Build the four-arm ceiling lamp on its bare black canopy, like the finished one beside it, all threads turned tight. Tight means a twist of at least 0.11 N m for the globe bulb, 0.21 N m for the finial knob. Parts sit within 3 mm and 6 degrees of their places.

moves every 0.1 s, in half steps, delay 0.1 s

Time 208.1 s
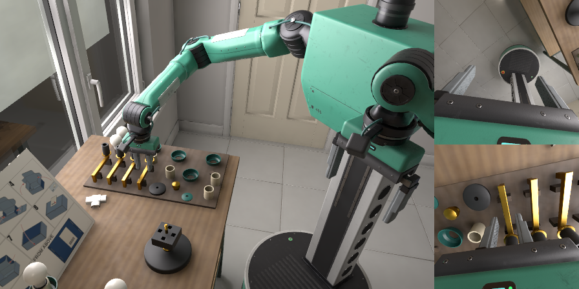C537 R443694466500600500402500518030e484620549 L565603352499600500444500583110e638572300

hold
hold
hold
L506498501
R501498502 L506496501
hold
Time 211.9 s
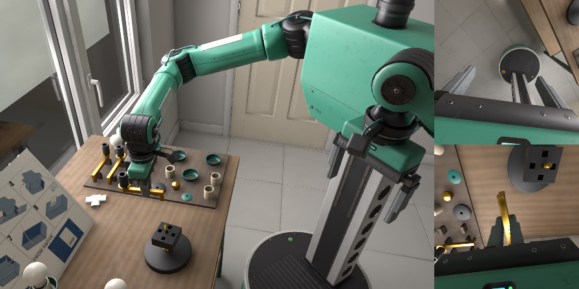C537 R457671414501600500498500400011e471616507 L565602352500600500444500583110e638572300

R525486420498418501500
R525488420498418501500
R525494420498418501500
R524500421498420501500
R523512427498424501500
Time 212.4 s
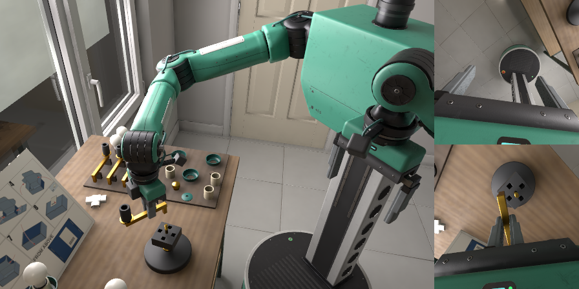C537 R463668392500600500567500426011e471613486 L565602352500600500444500583110e638572300

R522526435498432501500
R516538459498454501500 L501498504
R508540481498476501500
R502526496
hold
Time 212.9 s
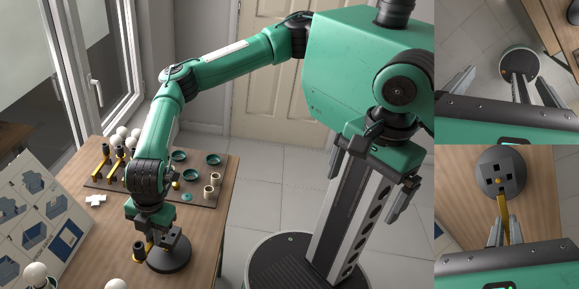C537 R468676378500600500595500468011e476614472 L565602351500600500444500583110e638572300

R501498504500500500500
hold
hold
R502504506500498500500
R503510510
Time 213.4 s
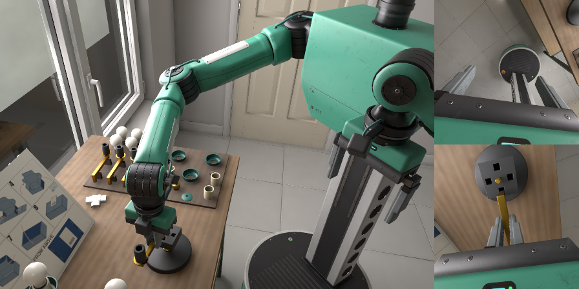C537 R468677378500600500595500468011e476614471 L565602352500600500444500583110e638572300

R503510510500498500500
R502506506
R501510504
R500514503
R500522503
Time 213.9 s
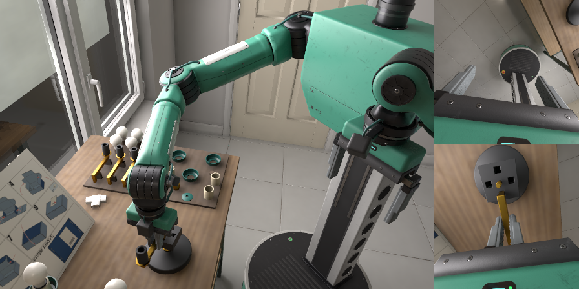C537 R468680379500600500595500470011e476616472 L565602352500600500444500583110e638572300

R501530504
R503526503
R503516503 L501498504
R501506504
R501504504
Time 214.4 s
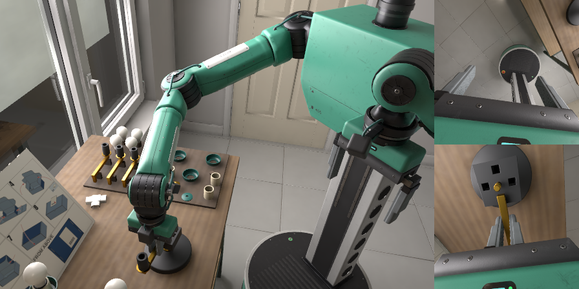C537 R468686379500600500595500470011e477618471 L565602352500600500444500583110e638572300

hold
hold
R501504504500500500517
hold
hold
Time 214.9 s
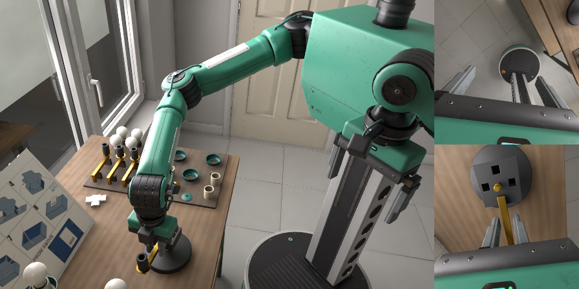C537 R468687379500600501595500470028e477618471 L565603352500600500444500583110e638572300

hold
R503494503
R499478508497504500500
R494460515497512500500
R482456538500536500500
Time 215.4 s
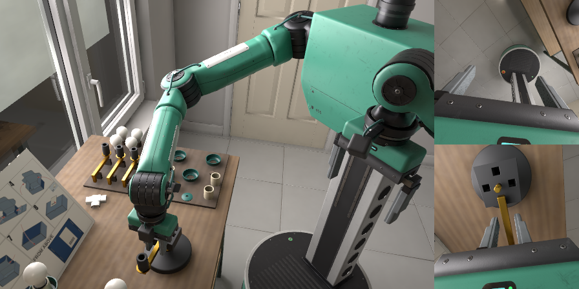C537 R468684379500600500595500468028e477618472 L565602352500600500444500583110e638572300

R474464563500560500500
R466476579500574500500
R464486586502580499500e488510574
R463492584502582499500
R465496583500580500500
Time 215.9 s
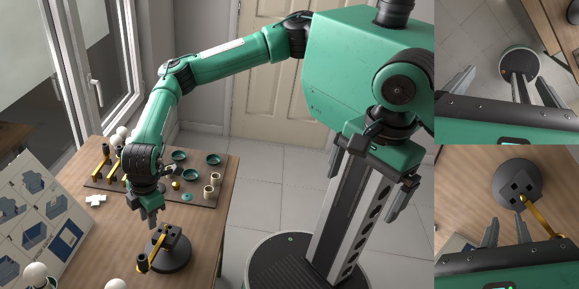C537 R460677397500600500560500420028e472616488 L565602352500600500444500583110e638572300

R465500583500580500500
R463502584500582500500
R464504586500582500500
R465504583500582500500
R465506583500580500500
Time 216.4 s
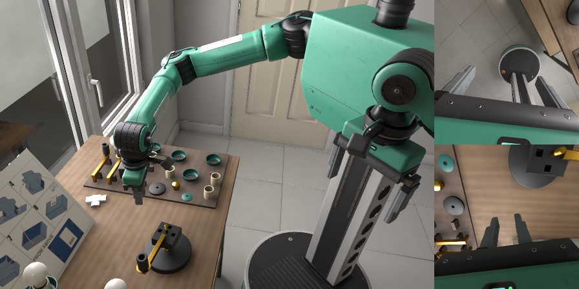C537 R450678419500600500490500400028e472618508 L565602352500600500444500583110e638572300

R465508583500580500500
R466510585500582500500
R465510583500582500500
R465512583500580500500
R465514583500580500500
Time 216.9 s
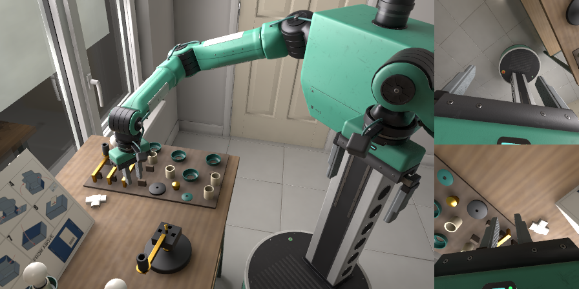C537 R440681440500600500425500434028e475618526 L565602352500600500444500583110e638572300

R465518583500582500500
R465520583500580500500
R465526580500578500500
R470532574500570500500
R479534551501548502500
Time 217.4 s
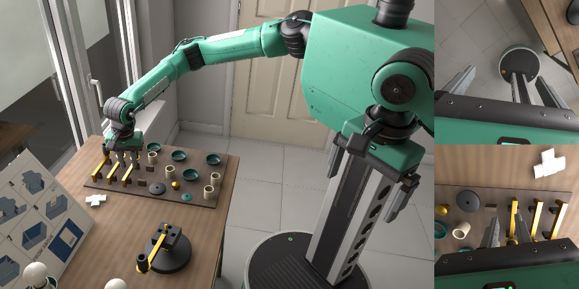C537 R431687461500600500400500500028e479618540 L565602352500600500444500583110e638572300

R490534526501526502500
R499522508
R501506502500502500500
R503498500
hold
R503500500
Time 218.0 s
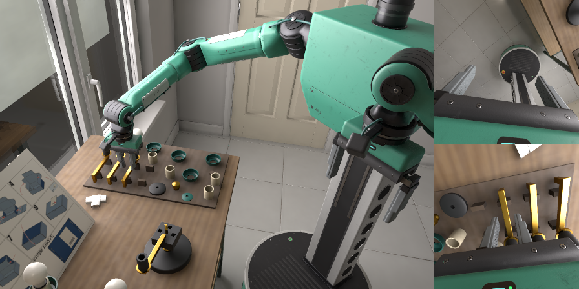C537 R428693467500600500402500518028e481620543 L565602352500600500444500583110e638572300

R502510499
R503522497500498500500
R504530499
R503528500
R501518502
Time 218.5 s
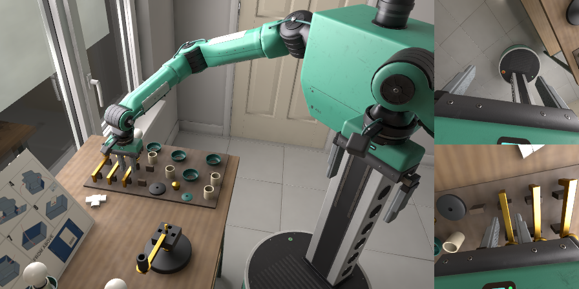C537 R429698466500600500401500517028e481622542 L565602352500600500444500583110e638572300

R501508502
hold
R503498500500500500472
hold
hold
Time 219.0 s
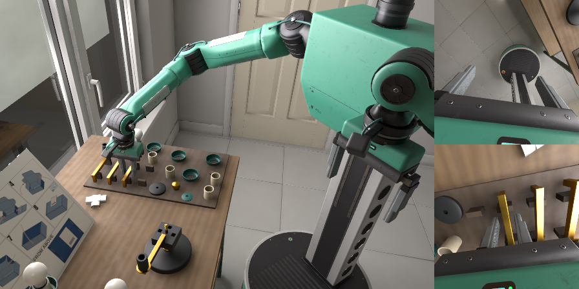C537 R429701466500600500401500517019e482623541 L565602352500600500444500583110e638572300

hold
R502494499
R505476496498502501500
R510454490500506500500
R526442468500522500500
R545442445500536500500
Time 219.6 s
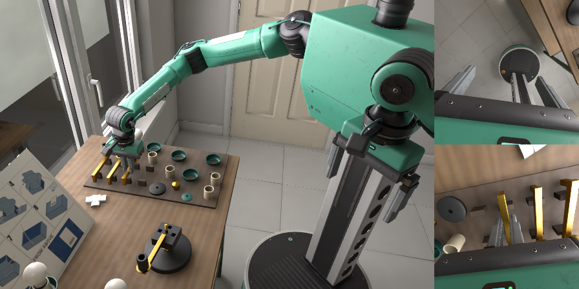C537 R429696465500600500402500519011e481621542 L565602352500600500444500583110e638572300

R559446426500544500500
R562448418500550500500
R565452416500552500500
R567458417502552499500
R567460417500554497500
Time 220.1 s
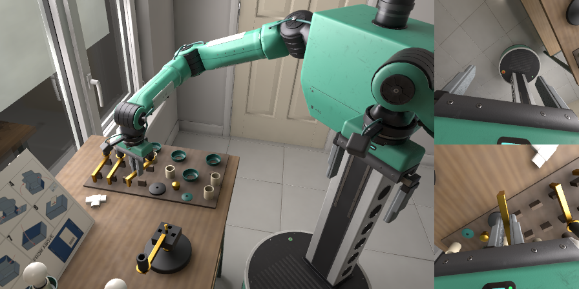C537 R443682447499600500417500556011e479623534 L565602352500600500444500583110e638572300

R567462417499554498500
R567464417500554500500
R568468416500554500500
R568470413500556500500
R568472413500556500500
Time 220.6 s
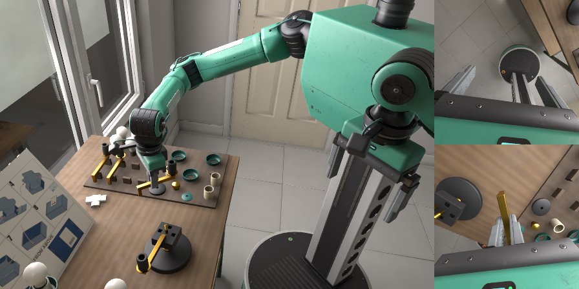C537 R461673425500600500453500588011e477628517 L565602352500600500444500583110e638572300

R568476413500556500500
R568482413499556498500e503504409
R570490412499556498500e508502408
R568498416500556500500e510498411
R558516429500548500500e512498426
